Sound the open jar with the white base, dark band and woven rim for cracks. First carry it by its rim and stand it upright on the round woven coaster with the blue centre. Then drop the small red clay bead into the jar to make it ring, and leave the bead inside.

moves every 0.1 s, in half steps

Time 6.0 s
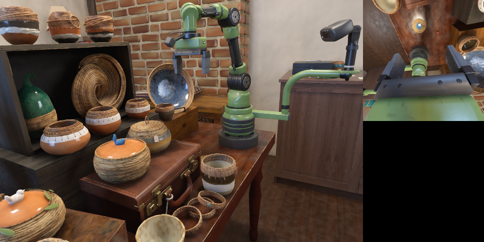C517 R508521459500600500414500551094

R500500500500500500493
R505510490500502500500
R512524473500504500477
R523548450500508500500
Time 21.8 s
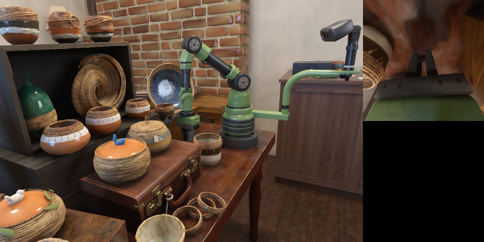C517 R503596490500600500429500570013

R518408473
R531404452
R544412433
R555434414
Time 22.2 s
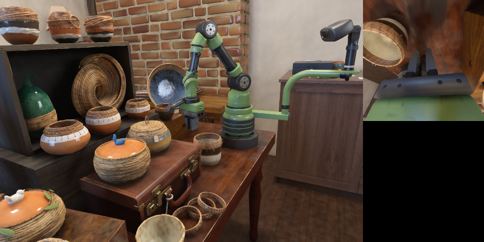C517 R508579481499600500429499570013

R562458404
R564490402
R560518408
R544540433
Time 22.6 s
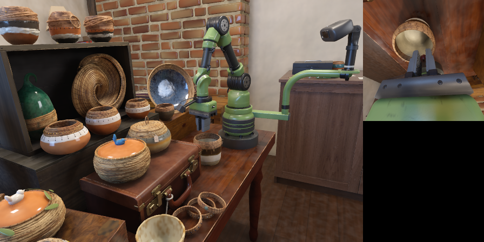C517 R518577466500600501429499570013

R528548460
R513536481
hold
hold
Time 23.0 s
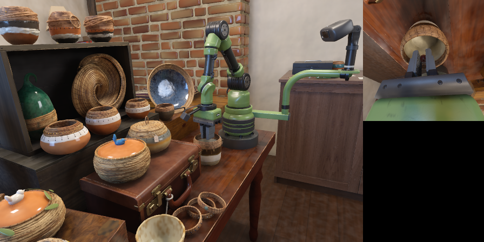C517 R521583462500600500429500570013

R500502500
hold
hold
R500500500500500500525
hold
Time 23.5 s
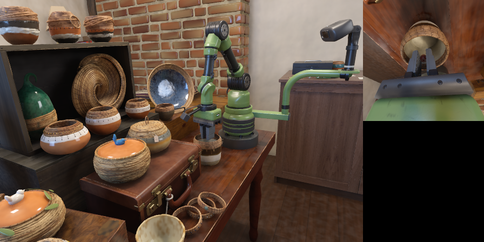C517 R521583462500600500429500570026

hold
hold
R500490500
R498474500
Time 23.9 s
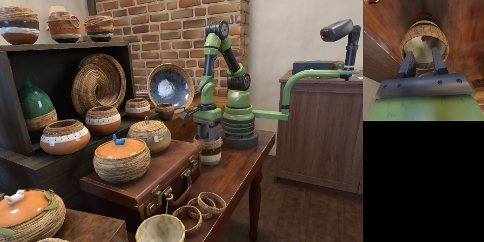C517 R521582462500600500429500570038

R490452495500500500540
R477430489500500500540
R463418482500500500540
R448418475500500500524
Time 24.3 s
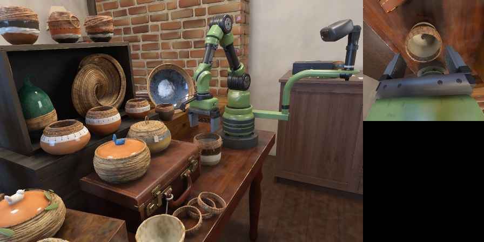C517 R516571460500600500429500570094

R446430473
R450448477
R465466484
hold
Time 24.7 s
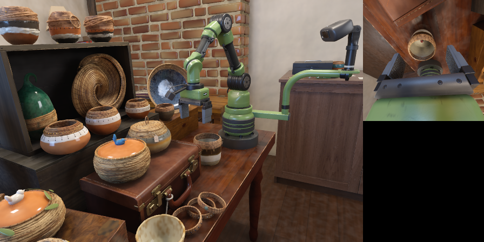C517 R509562457500600500429500570094

hold
hold
hold
hold
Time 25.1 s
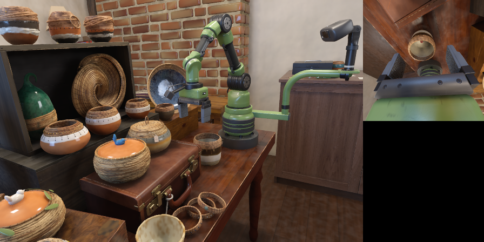C517 R508562456500600500429500570094

hold
hold
hold
hold
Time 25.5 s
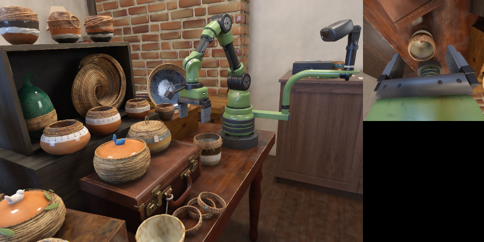C517 R508562456500600500429500570094

done
